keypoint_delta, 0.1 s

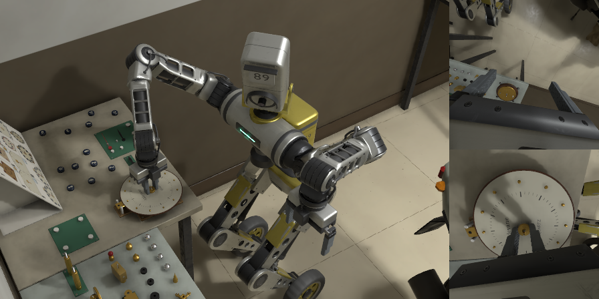R -225 1424 1257, 1 100 0, 77 -1 64, 22. L 207 1135 858, 0 100 0, 62 0 -78, 110. Base. Camera 1469, 1 70 71, 100 -1 0

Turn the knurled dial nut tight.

R501500500490500492506500507 L500500500 B500500500
